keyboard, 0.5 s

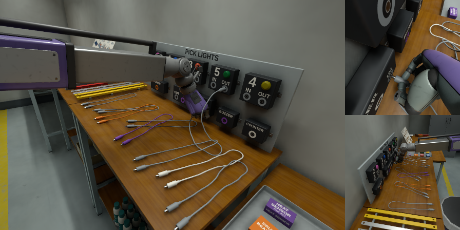R 139 341 683, 14 83 55, 59 38 -72, 0, tips 18 38 104, 19 57 103, 7 33 70, -8 28 64, -17 31 56. Base. Camera 390, 3 46 89, 100 -6 0

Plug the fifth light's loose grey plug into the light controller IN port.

> d2 f1 w2 thumb 0 -1 2 index 0 1 2 ring 0 0 -1 little -1 0 0
